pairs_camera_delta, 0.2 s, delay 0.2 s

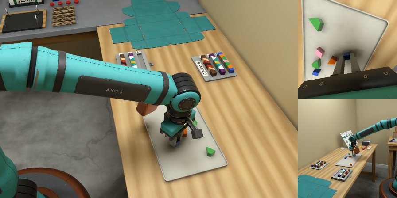R 89 135 877, 0 68 73, -70 52 -49, 18. Camera 758, 0 -69 -73

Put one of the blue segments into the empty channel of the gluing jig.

position x=-15 y=-65 z=+4 rotation rx=+0.8 ry=+3.8 rz=+2.9 grip=-5
